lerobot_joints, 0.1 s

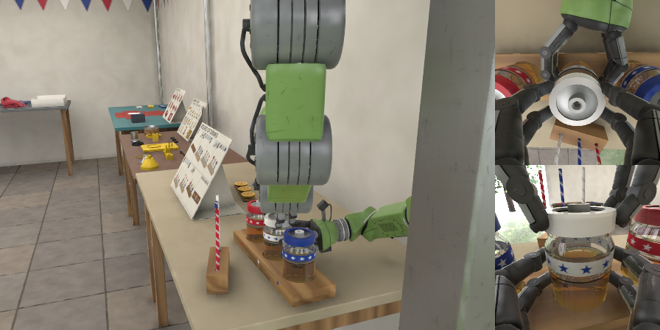R joints 3 19 -7 51 -123 98 124, 488 28 68, 16 98 -11, 99 -16 0, 71, tips 18 -41 146, 18 46 146, -18 46 147, -18 -40 146. L joints -21 5 37 68 124 143 145, 491 32 137, 0 -1 -100, -100 -1 0, 54, tips 19 34 146, 18 -36 146, -18 -38 146, -18 37 146. Torso joints 793. Base. Camera -456 444 543, 91 -32 -25, -33 -94 -1
{"right_j1.pos": 3.1, "right_j2.pos": 18.8, "right_j3.pos": -6.7, "right_j4.pos": 50.8, "right_j5.pos": -122.9, "right_j6.pos": 98.3, "right_j7.pos": 123.9, "right_grip.pos": 56, "right_thumb_x.pos": 18.3, "right_thumb_y.pos": -40.6, "right_thumb_z.pos": 146.5, "right_index_x.pos": 18.4, "right_index_y.pos": 46.0, "right_index_z.pos": 146.4, "right_middle_x.pos": -18.4, "right_middle_y.pos": 45.5, "right_middle_z.pos": 146.5, "right_ring_x.pos": -18.4, "right_ring_y.pos": -39.8, "right_ring_z.pos": 146.4, "left_j1.pos": -21.2, "left_j2.pos": 5.4, "left_j3.pos": 37.0, "left_j4.pos": 67.8, "left_j5.pos": 124.1, "left_j6.pos": 143.2, "left_j7.pos": 145.4, "left_grip.pos": 43, "left_thumb_x.pos": 19.3, "left_thumb_y.pos": 34.5, "left_thumb_z.pos": 146.1, "left_index_x.pos": 18.4, "left_index_y.pos": -36.0, "left_index_z.pos": 146.4, "left_middle_x.pos": -18.4, "left_middle_y.pos": -38.0, "left_middle_z.pos": 146.2, "left_ring_x.pos": -18.4, "left_ring_y.pos": 36.8, "left_ring_z.pos": 146.2, "t1.pos": 793.2, "forward.pos": 0.0, "left.pos": 0.0, "turn_left.pos": 0.0}

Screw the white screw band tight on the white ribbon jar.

{"right_j1.pos": 3.1, "right_j2.pos": 18.9, "right_j3.pos": -6.8, "right_j4.pos": 50.6, "right_j5.pos": -122.9, "right_j6.pos": 98.4, "right_j7.pos": 123.8, "right_grip.pos": 43, "right_thumb_x.pos": 18.3, "right_thumb_y.pos": -13.8, "right_thumb_z.pos": 140.3, "right_index_x.pos": 18.4, "right_index_y.pos": 7.1, "right_index_z.pos": 138.6, "right_middle_x.pos": -18.4, "right_middle_y.pos": 6.7, "right_middle_z.pos": 138.7, "right_ring_x.pos": -18.4, "right_ring_y.pos": -0.9, "right_ring_z.pos": 135.5, "left_j1.pos": -21.3, "left_j2.pos": 4.5, "left_j3.pos": 39.3, "left_j4.pos": 65.1, "left_j5.pos": 125.4, "left_j6.pos": 141.0, "left_j7.pos": 127.7, "left_grip.pos": 32, "left_thumb_x.pos": 18.9, "left_thumb_y.pos": 10.7, "left_thumb_z.pos": 139.4, "left_index_x.pos": 18.4, "left_index_y.pos": 0.4, "left_index_z.pos": 134.8, "left_middle_x.pos": -18.4, "left_middle_y.pos": -0.6, "left_middle_z.pos": 134.6, "left_ring_x.pos": -18.4, "left_ring_y.pos": 0.7, "left_ring_z.pos": 134.7, "t1.pos": 793.2, "forward.pos": 0.0, "left.pos": 0.0, "turn_left.pos": 0.0}
